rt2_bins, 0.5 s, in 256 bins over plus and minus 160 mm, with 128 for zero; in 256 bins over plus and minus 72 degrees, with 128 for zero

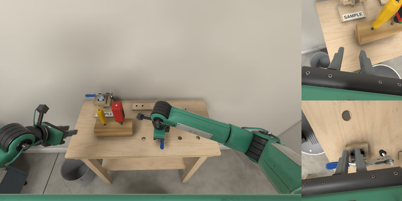R 468 -38 46, 0 1 -100, 100 -8 0, 16. L 441 348 159, 56 -25 -79, -41 -91 0, 36. Base. Head 0 50. Camera 131 2 731, 64 0 -77, 0 -100 0

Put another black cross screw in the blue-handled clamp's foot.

0 152 147 175 128 127 164 204 128 128 128 128 128 128 171 128 128 128 128 128
